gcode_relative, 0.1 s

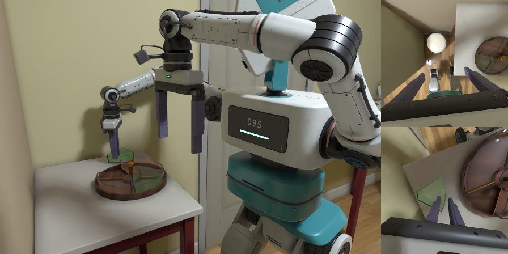R 321 -580 41, -3 -4 -100, 58 81 -5, 24. L 369 -48 261, 0 0 -100, 0 -100 0, 128. Base. Camera 724 454 471, -59 -76 -28, -79 61 0

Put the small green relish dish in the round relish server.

T1 G91 G1 X0.1 Y0.0 Z-1.5
